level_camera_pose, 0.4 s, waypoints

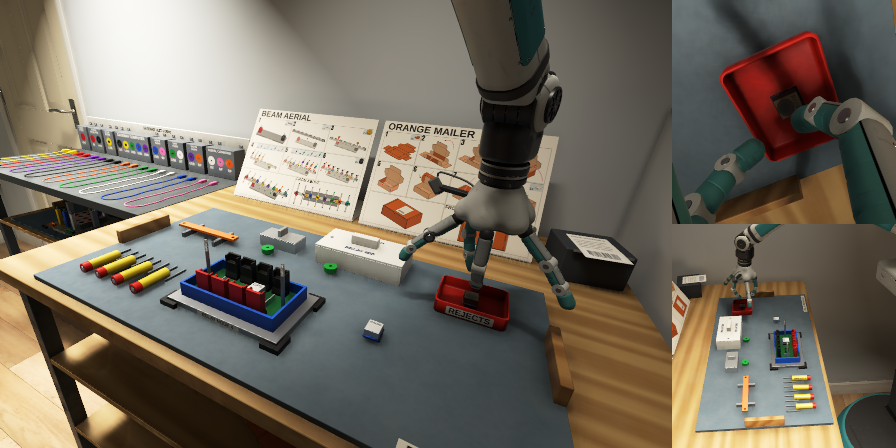R 241 253 444, 6 100 8, 97 -5 -22, 158, tips 0 -118 128, 21 -7 147, 68 93 131, -69 94 130, -22 -7 147. Base. Camera 338, 2 38 92, 100 -5 0
R560563361506600508597495478158t500500500i500500500m500500500r500500500l500500500 B500500500

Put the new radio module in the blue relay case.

R540565353506600508591491540158i500501500m501501500r501499500
